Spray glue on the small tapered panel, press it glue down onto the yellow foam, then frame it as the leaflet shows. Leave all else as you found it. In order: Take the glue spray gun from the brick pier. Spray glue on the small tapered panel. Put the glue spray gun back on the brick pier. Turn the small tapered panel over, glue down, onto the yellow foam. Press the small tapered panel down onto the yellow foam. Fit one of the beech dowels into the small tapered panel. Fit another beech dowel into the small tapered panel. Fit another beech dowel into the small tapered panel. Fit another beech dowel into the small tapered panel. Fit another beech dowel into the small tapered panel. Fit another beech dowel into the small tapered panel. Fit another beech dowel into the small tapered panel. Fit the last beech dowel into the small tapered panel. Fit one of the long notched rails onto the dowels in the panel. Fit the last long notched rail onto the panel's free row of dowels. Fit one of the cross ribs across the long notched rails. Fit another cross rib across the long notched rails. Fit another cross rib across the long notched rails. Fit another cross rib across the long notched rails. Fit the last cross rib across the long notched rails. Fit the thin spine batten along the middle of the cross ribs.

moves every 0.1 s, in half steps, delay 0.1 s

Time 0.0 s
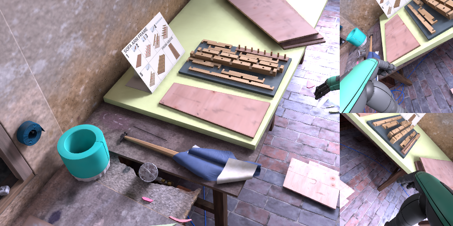C545 R727806637499600500407499535096t515488623i521606624m504606625r487607622l472604602e817796596 L643792542500600499593500464096t515512623i521394624m504394625r487393622l472396602e658774454

hold
R503490499 L503490499e488512511
R505472498501500503500e506494515 L507470498501500503500e476526528
R505458498e507482522 L507454498e474526538
R503456499e507466522 L504454499e481522542
R498466499e506458515 L498468499498500499500e488522540
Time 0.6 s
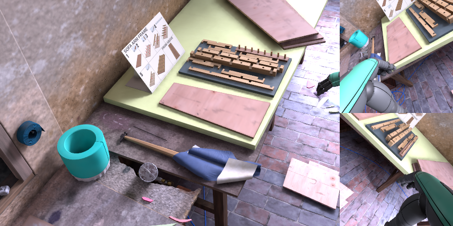C545 R728799637498600500407498536096t515488623i521606624m504606625r487607622l472604602e818792600 L644783542499600500593501464096t515512623i521394624m504394625r487393622l472396602e654778460

R496484501499500497500e502470511 L491490501e493520527
R493500502 L490508503499500497500e496514511
Le498508506
hold
hold
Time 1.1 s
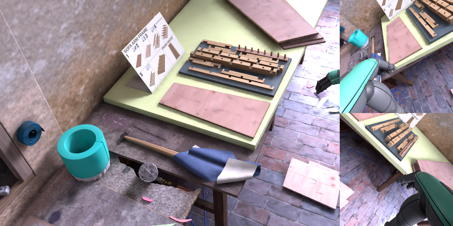C545 R727797637499600500407499536096t515488623i521606624m504606625r487607622l472604602e818788601 L643783542500600499593500464096t515512623i521394624m504394625r487393622l472396602e653782464

hold
L475504474517502493500e490518450
R500500500 L449510451535502485500e481550407
L434514433545502480500e483572395
L436514434545504480500e494576401
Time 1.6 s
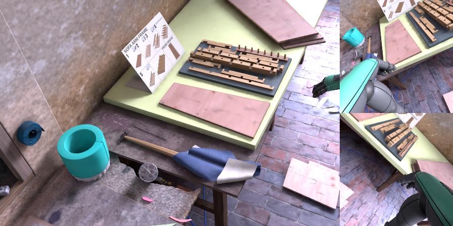C545 R727797637499600500407499536096t515488623i521606624m504606625r487607622l472604602e818789601 L635785535509598519593499463096t515512623i521394624m504394625r488393622l472396602e650790450

L439516439543504479500
L440516441543504479500
L440516441545504480500
L439518439545502480500
L439518439543502479500
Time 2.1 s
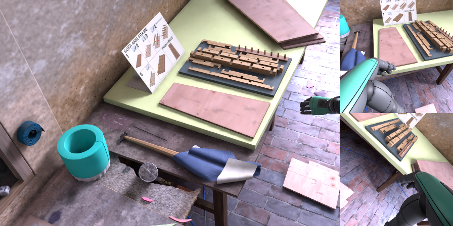C545 R727797637499600500407499536096t515488623i521606624m504606625r487607622l472604602e818789601 L620789521527579555591497459096t515512623i521394624m504394625r488393622l472396602e654810428

L438518441543504479500
L440518441543504481500
L440520441544502481500
L439520443545502480500e524544479
L437522442543502479500
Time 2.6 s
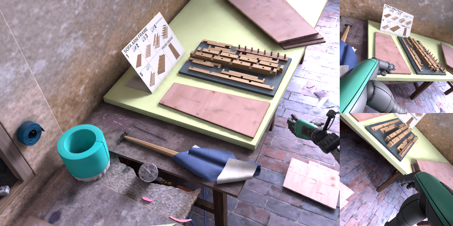C545 R727797637499600500407499536096t515488623i521606624m504606625r487607622l472604602e818789601 L604793506541546579589498455096t515512623i521394624m504394625r487393622l472396602e661823418

L439520443543504479500
L441522444543504479500
L440522446545504480500
L444520449542502483500
L466512469525502488500
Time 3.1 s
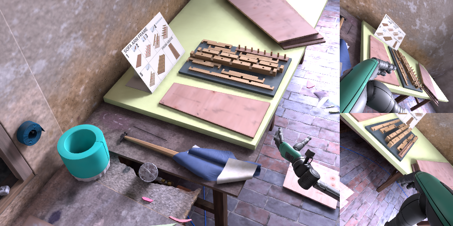C545 R727797637499600500407499536096t515488623i521606624m504606625r487607622l472604602e818789601 L589797492548505588588500452096t515512623i521394624m504394625r488393622l472396602e662833423

L489504490
hold
hold
hold
hold
hold
